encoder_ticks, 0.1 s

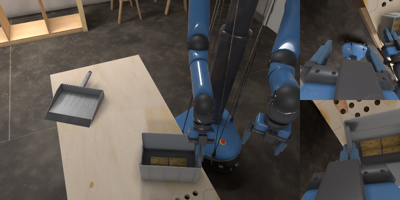R joints -22 39 51 0 -60 1, 716 37 94, 46 18 -87, 36 -93 0, 8. L joints 0 50 66 0 -115 0, 683 216 257, 0 0 -100, 0 -100 0, 94. Torso joints 816. Camera 1232 62 950, -62 -28 -73, -41 91 0
1800,2487,2633,2044,1364,2057,8,2048,2612,2796,2048,737,2048,94,816

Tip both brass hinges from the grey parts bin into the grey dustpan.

1801,2489,2629,2044,1366,2057,1,2048,2613,2794,2048,738,2048,94,816
